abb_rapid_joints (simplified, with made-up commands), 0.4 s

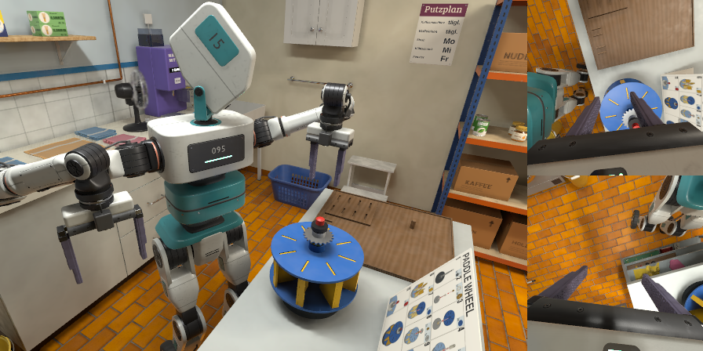R joints 109 84 -83 121 -75 110 -140, 328 -383 260, 0 0 -100, 0 100 0, 128. L joints 121 50 -89 104 116 -108 -10, 396 235 343, 0 0 -100, 93 36 0, 70. Torso joints 386. Base. Camera 974 -443 768, -72 54 -44, 59 80 3
T_ROB_R: MoveAbsJ [108.7,83.6,-83.5,120.5,-74.7,110.3,-140.2], v10, fine, tool0;
T_ROB_R: g_MoveTo 128.0;
T_ROB_L: MoveAbsJ [120.8,50.1,-89.2,104.4,116.1,-108.2,-10.2], v10, fine, tool0;
T_ROB_L: g_MoveTo 69.9;
Set_torso [385.8];
Set_base [0.0,0.0,0.0];

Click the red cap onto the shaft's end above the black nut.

Stop;
